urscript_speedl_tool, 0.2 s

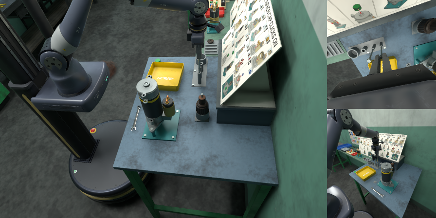R 65 617 801, 0 100 -1, -17 -1 -99, 9. Base. Camera 793, -11 76 64, 99 14 0

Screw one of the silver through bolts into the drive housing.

speedl(in_tool([0.003, 0.001, 0.000, -0.01, -0.01, 0.00]), a=5)
rq_move(243)
set_base([0.000, 0.000, 0.00])
